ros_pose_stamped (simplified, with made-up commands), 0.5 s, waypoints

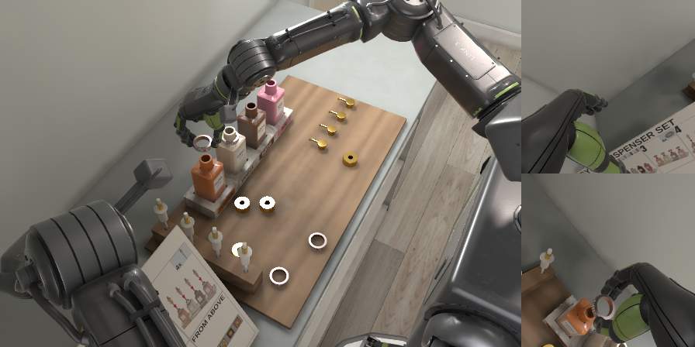R 594 -48 209, -1 0 -100, 95 31 0, 33, tips 15 23 124, 23 71 125, 6 71 125, -11 43 57, -22 42 52. L 467 355 411, 0 0 -100, -100 0 0, 96, tips 15 12 123, 21 -106 124, 4 -106 125, -13 -107 122, -28 -104 102. Base. Camera 158 455 920, 32 -54 -78, -86 -51 -1
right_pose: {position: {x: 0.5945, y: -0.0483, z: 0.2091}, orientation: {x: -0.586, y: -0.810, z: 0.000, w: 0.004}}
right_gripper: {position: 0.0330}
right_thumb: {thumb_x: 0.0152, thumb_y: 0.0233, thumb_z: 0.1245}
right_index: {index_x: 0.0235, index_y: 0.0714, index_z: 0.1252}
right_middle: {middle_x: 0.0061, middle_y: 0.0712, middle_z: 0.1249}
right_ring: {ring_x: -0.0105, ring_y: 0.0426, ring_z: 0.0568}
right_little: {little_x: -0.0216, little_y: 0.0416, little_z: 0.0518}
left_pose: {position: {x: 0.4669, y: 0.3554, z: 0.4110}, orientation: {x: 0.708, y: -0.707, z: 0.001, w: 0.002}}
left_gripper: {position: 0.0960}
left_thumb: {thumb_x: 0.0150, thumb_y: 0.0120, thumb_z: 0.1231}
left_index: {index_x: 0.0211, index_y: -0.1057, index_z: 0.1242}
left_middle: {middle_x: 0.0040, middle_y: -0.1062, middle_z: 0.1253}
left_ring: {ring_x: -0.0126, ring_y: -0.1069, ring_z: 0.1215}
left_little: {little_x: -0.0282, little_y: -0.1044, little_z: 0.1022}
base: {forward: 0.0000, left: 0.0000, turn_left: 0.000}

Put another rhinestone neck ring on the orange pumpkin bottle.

right_pose: {position: {x: 0.5932, y: -0.0484, z: 0.1759}, orientation: {x: -0.589, y: -0.808, z: 0.004, w: 0.011}}
right_gripper: {position: 0.0176}
right_thumb: {thumb_x: 0.0160, thumb_y: 0.0308, thumb_z: 0.1233}
right_index: {index_x: 0.0237, index_y: 0.0666, index_z: 0.1248}
right_middle: {middle_x: 0.0061, middle_y: 0.0677, middle_z: 0.1241}
right_ring: {ring_x: -0.0107, ring_y: 0.0431, ring_z: 0.0561}
right_little: {little_x: -0.0217, little_y: 0.0417, little_z: 0.0512}
left_thumb: {thumb_x: 0.0150, thumb_y: 0.0119, thumb_z: 0.1231}
base: {forward: 0.0000, left: 0.0001, turn_left: 0.000}
